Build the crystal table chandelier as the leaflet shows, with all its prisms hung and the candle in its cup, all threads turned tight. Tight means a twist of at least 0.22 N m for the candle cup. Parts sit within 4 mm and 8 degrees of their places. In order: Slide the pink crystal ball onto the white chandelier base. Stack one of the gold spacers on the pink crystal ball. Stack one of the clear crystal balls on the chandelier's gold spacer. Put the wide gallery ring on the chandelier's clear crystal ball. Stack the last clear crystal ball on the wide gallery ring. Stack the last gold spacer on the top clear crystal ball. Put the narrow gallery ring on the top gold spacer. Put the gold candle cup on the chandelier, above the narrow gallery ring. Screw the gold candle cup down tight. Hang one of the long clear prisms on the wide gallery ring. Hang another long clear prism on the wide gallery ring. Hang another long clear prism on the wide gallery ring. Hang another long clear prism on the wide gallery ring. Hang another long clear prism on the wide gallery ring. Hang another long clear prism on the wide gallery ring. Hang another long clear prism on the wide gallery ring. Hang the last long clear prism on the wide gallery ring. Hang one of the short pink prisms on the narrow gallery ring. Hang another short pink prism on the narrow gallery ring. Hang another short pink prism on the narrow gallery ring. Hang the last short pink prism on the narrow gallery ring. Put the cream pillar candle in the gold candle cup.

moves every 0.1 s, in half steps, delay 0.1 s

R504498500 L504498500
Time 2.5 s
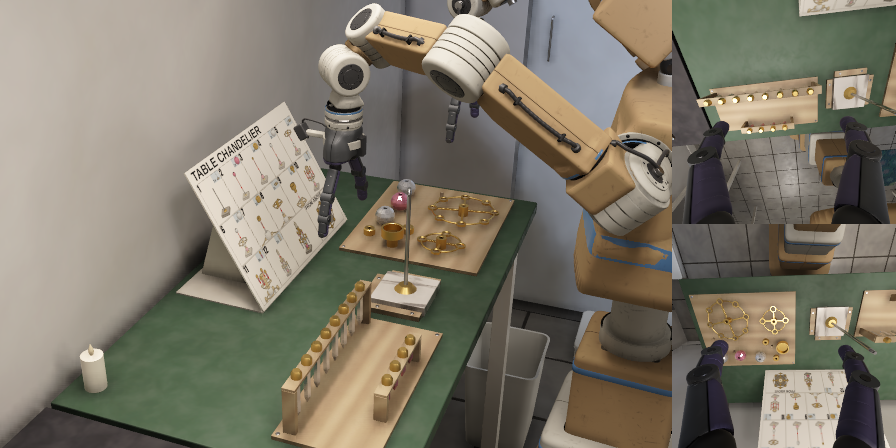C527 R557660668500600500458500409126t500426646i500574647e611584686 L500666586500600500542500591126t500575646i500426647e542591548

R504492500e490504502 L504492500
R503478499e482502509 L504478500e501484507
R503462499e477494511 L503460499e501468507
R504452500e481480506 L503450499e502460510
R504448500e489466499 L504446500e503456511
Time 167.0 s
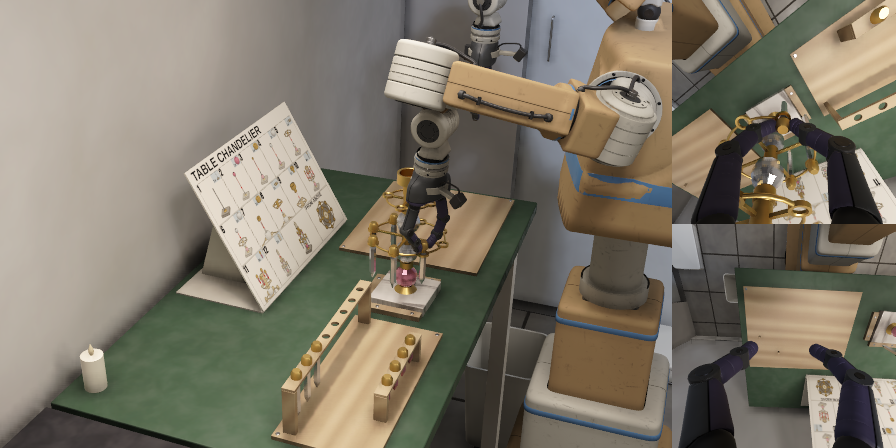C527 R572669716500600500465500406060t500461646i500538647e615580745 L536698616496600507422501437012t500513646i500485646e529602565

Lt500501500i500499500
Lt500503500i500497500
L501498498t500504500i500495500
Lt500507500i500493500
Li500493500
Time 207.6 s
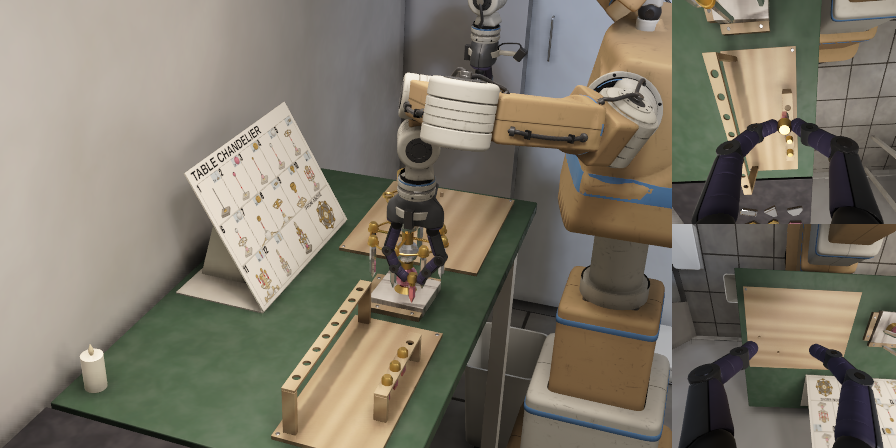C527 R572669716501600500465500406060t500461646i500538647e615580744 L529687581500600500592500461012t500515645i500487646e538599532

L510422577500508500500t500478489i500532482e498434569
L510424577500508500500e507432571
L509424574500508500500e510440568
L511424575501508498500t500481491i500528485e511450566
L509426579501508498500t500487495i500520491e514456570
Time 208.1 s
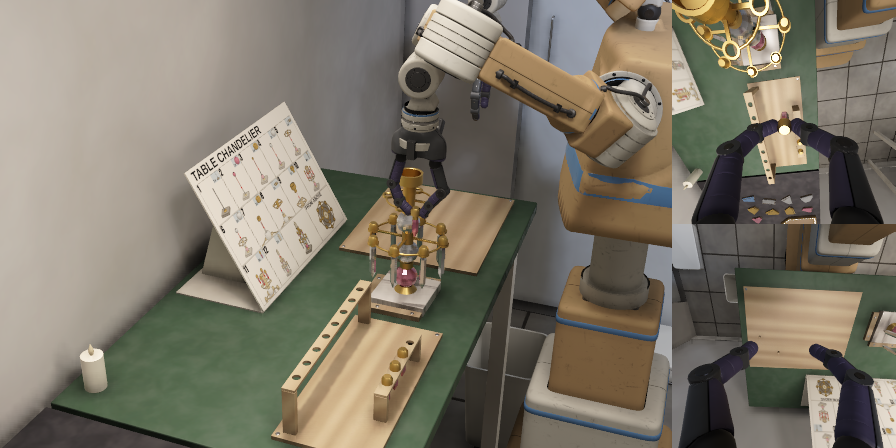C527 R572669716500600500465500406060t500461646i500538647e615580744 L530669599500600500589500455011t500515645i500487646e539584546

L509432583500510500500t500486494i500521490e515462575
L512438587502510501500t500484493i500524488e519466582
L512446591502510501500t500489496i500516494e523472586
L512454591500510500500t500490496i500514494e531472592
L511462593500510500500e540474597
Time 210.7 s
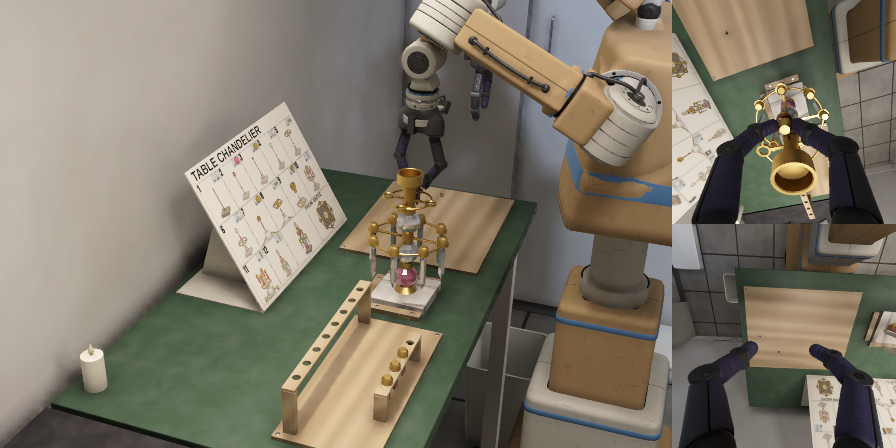C527 R572669716500600500465500406060t500461646i500538647e615580745 L534679643499600501581501441013t500516645i500487646e540588591

L502500496t500501500i500499500
Lt500503500i500497500
Lt500505500i500496499
Lt500507500i500493499
Lt500507500i500494500
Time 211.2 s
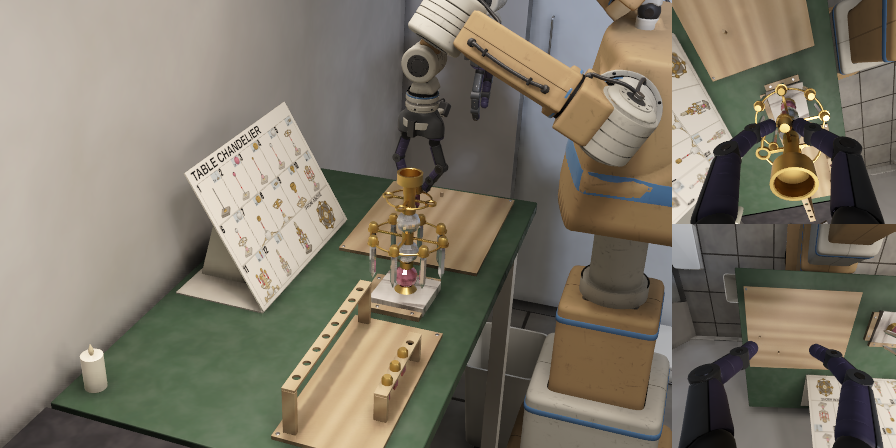C527 R572669716500600500465500406060t500461646i500538647e615580745 L534680643499600501581501441023t500521645i500482646e539589591

Lt500506501i500496501
hold
hold
L502482496e508488502
L502464496t500499500e514476498
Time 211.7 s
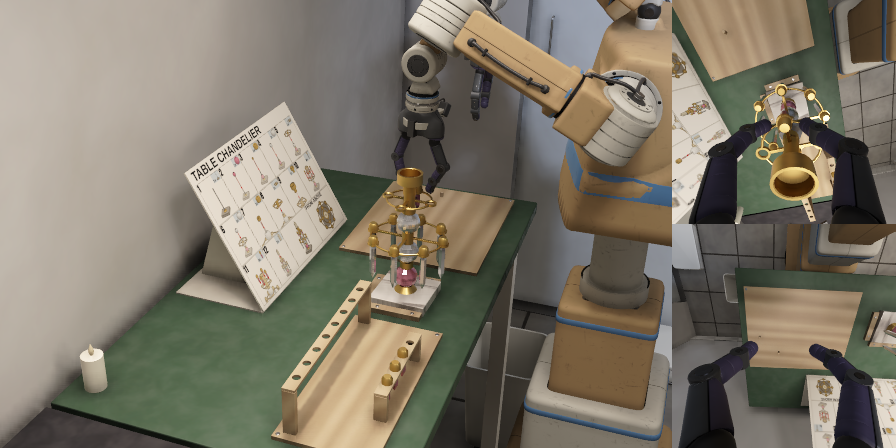C527 R572669716500600500465500406060t500461646i500538647e615580745 L534678643499600501581501441032t500526646i500478647e540588590

L508438493t500497500
L515416488t500496500
L521402481500498500500
L524404474
L523416460498496499500
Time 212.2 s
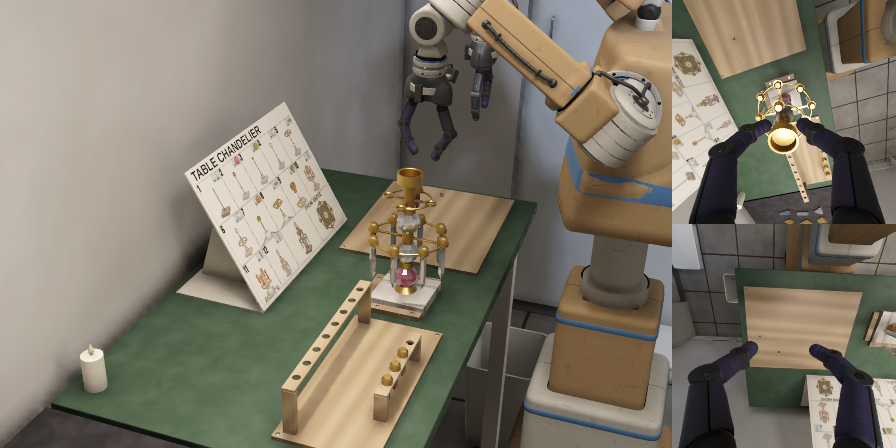C527 R572669716500600500465500406060t500461646i500538647e615580745 L538657640499600502581502442028t500522646i500478647e546576584

L516440443498496499500e515464449
L506476422498494499500e497482431
L498508407498492499500e481504418
L491532403499490497500e473522417
L489540402499490497500e466538417
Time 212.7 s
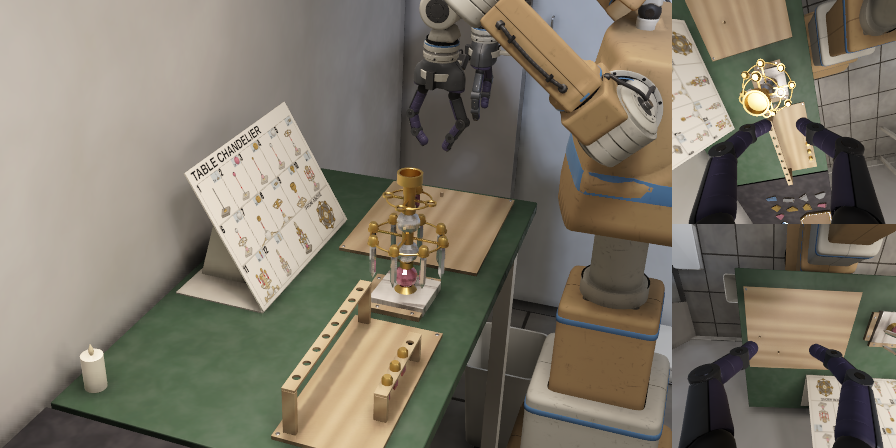C527 R572669716500600500465500406060t500461646i500538647e615580744 L539652622499600501584502446028t500522646i500478647e546571569

L490544401498490499500e464554416
L491544403497492501500e481544418
L491544403497492501500e503522419
L492540406500490500500e515514422
L491542403498490499500e512528419
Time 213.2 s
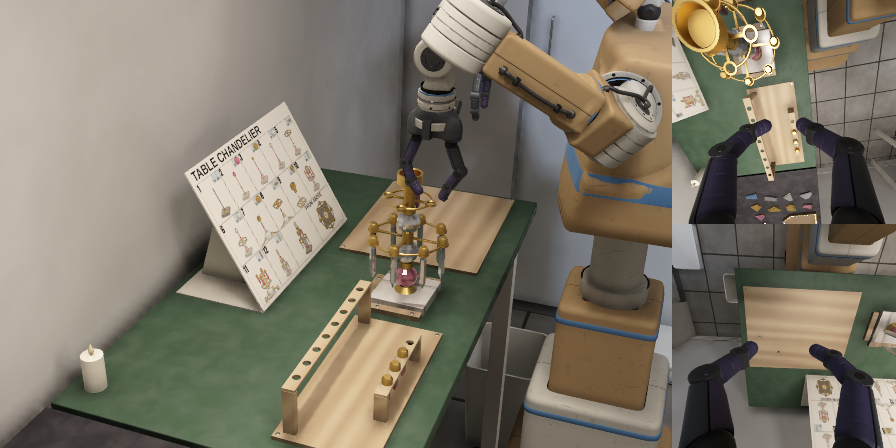C527 R572669716500600500465500406060t500461646i500538647e615580745 L536664596499600501589501454028t500522646i500478647e541581546

L490544405498492499500e511542422
L489548407498492499500e513550421
L489552411499492502500e516554429
L485564423499492502500e512556446
L482576439497494501500
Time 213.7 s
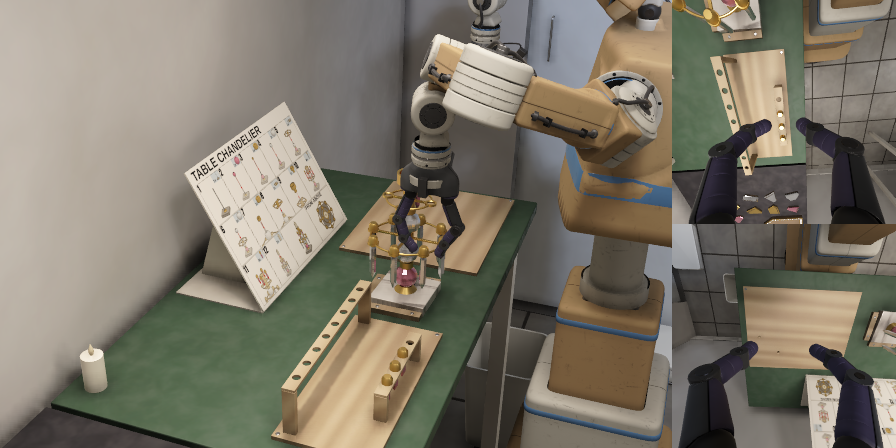C527 R572669716500600500465500406060t500461646i500538647e615580745 L533678572500600501592501461028t500522646i500478647e546593523

L478588460497496501500
L478592477499496502500
L478592486
L480584492e480556508
L486564497e484548510
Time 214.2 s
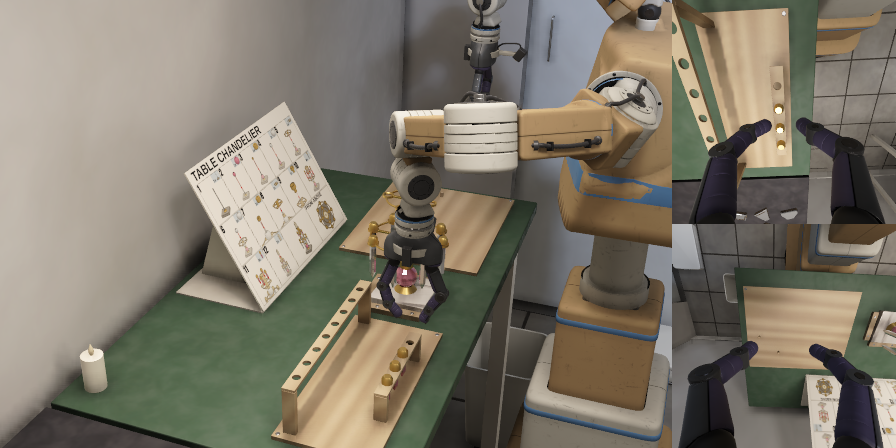C527 R572669716500600500465500406060t500461646i500538647e615580745 L526705563501600500593499464028t500522646i500478647e543610519

L492544498e490534506
L496518500e495516506
Le497504505
hold
hold
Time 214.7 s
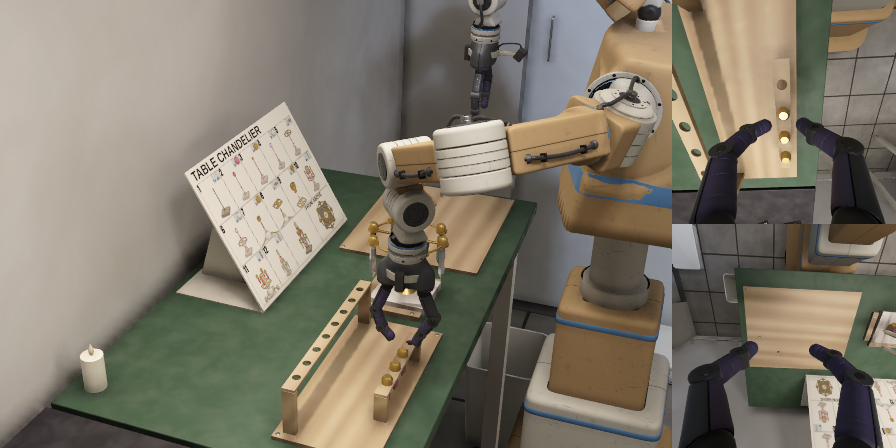C527 R572669716500600500465500406060t500461646i500538647e615580744 L525711562500600500593500464028t500522646i500478647e542615519

hold
hold
L503498504
L504498505
L504496505
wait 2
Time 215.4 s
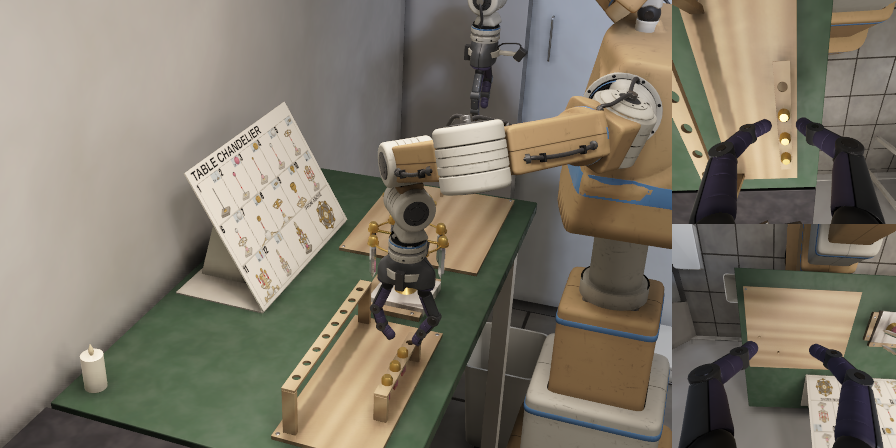C527 R572669716500600500465500406060t500461646i500538647e615580744 L525711563500600501593500464028t500522646i500478647e542614519

L502514501e495518506
L503530499e494528504
L501534498e493526510
L501530498t500494500i500506500e494518508
L503518499e496514507
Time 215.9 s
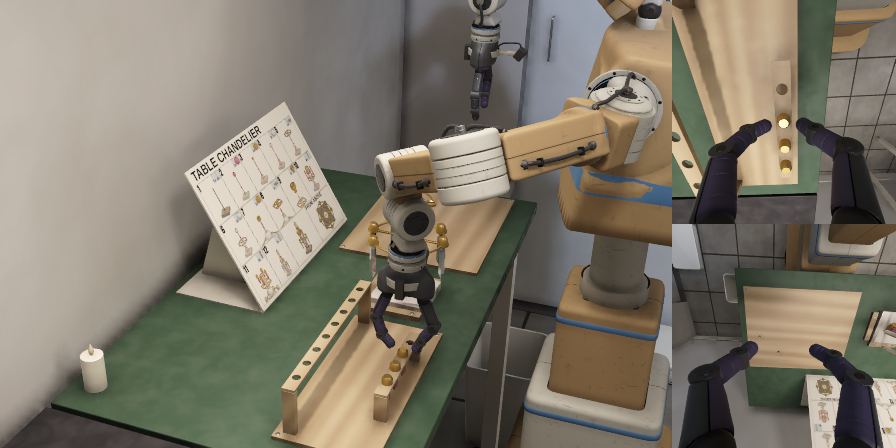C527 R572669716501600500465500406060t500461646i500538647e615580744 L525717563500600500593500464028t500522646i500478647e541619520

Lt500494500i500506500
Li500506500
Lt500495498i500506498
Lt500494497i500509496
L502494501t500492497i500510496
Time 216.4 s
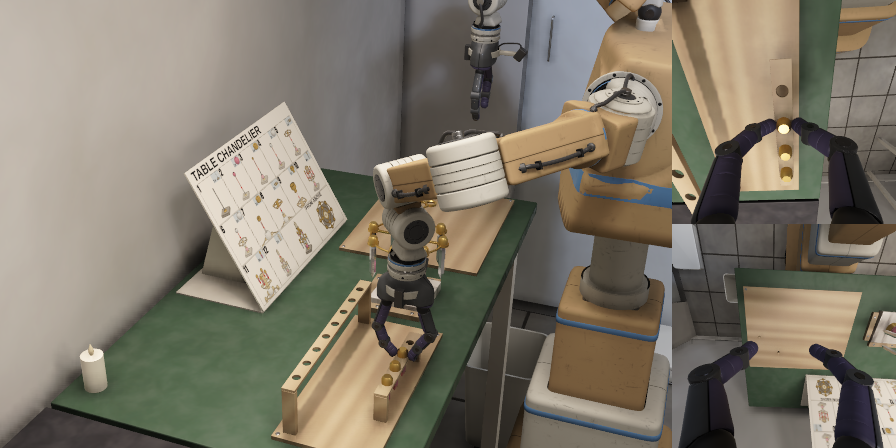C527 R572669716500600500465500406060t500461646i500538647e615580744 L525719563500600500593500464015t500516646i500484647e541620520

L502482501
L504464502t500492498i500510497
L504440502t500492497i500511496
L504420502t500491497i500513495
L504412506498504499500t500490496i500515494
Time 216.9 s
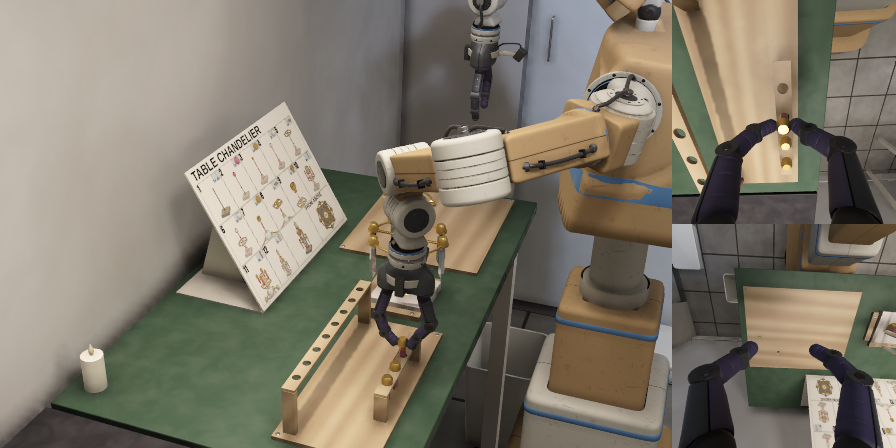C527 R572669716501600500465500406060t500461646i500538647e615580744 L525710563500600501593501464013t500514646i500485646e543615518

L507416517498510499500e498450513
L511422539498526499500t500489496i500517493e486442531
L517434563498542499500t500488495i500518492e476438551
L521440578498552499500i500519492e473438567
L523442582499556497500t500487494i500521491e477440571
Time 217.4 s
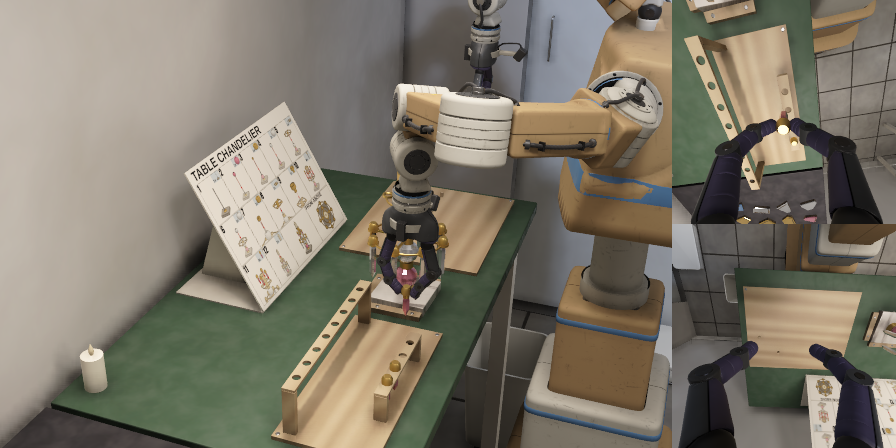C527 R572669716501600500465500406060t500461646i500538647e615580744 L526691571499600500585501447013t500514646i500485646e541604523

L523440586501558498500t500486494i500522490e482444574
L522442585501556498500t500485494i500523490e489448575
L525442587501560498500t500484493i500524489e498440582
L523444586500558500500i500525488e506440581
L523450583502556501500t500483492i500526487e506456577
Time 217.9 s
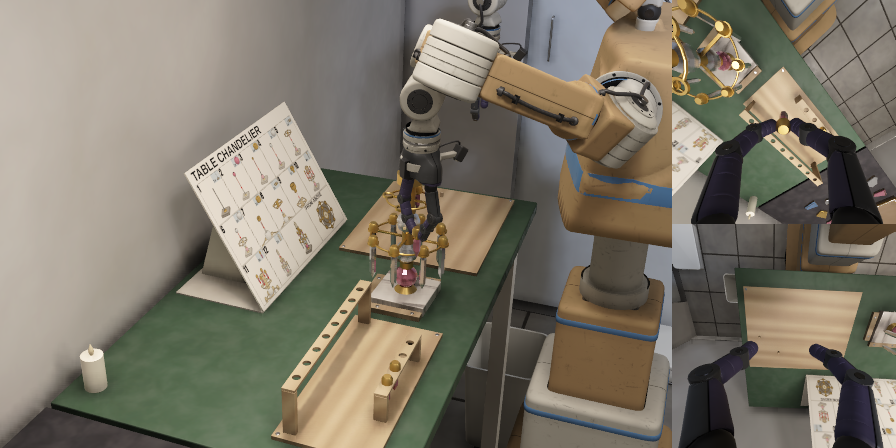C527 R572669716501600500465500406060t500461646i500538647e615580744 L532675595500600499542499409012t500514646i500485646e538585547

L522458585503558499500e506468577
L521470582501558498500t500481491i500528486
L523480583501558498500
L523490579502556501500
L520498571502550501500t500486494i500521490
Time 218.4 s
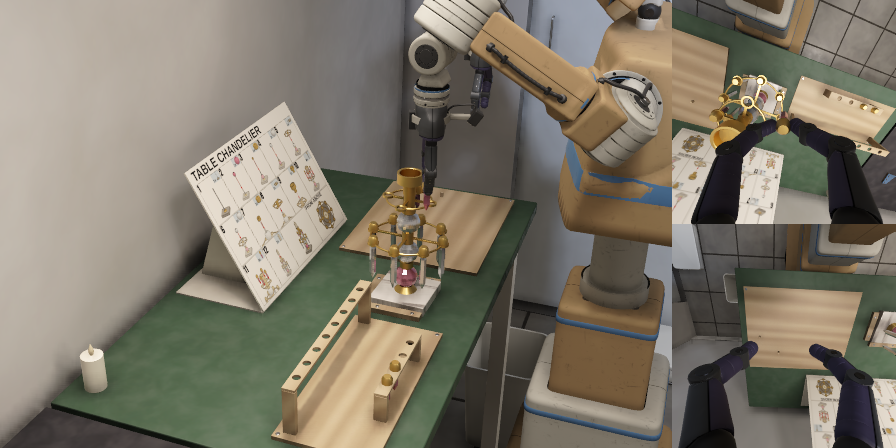C527 R572669716501600500465500406060t500461646i500538647e615580744 L537667618501600499489499401012t500514646i500485646e540579568

L515500555502538501500t500492497i500513495
L511500535502526501500
L506498514i500514495
L504498502
L502498496501500498500
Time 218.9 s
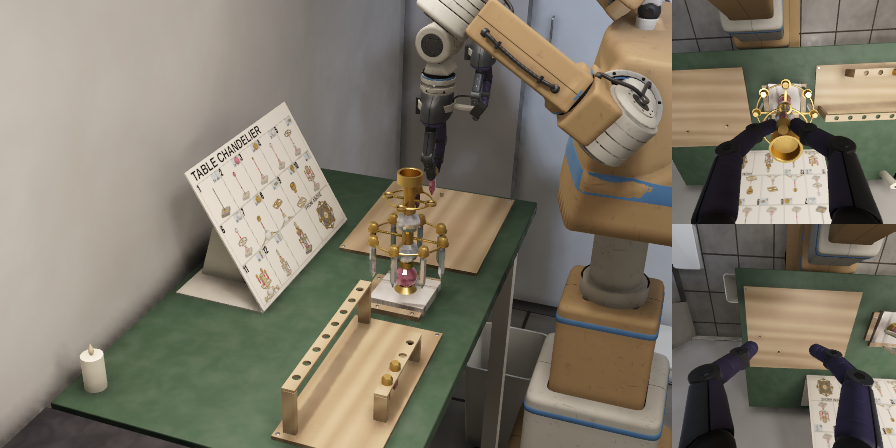C527 R572669716500600500465500406060t500461646i500538647e615580745 L540667629500600500464500407013t500514646i500485646e541578577

hold
hold
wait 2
L500498496
L501498494
hold
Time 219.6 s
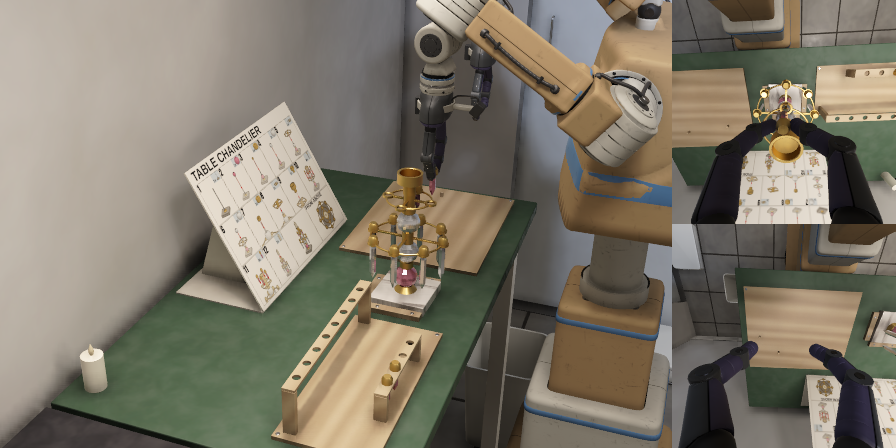C527 R572669716500600500465500406060t500461646i500538647e615580745 L540667629501600500464500407013t500514646i500485647e541579576

L502498496
hold
hold
L502508496
L501520494502500501500
L501526494e491512500
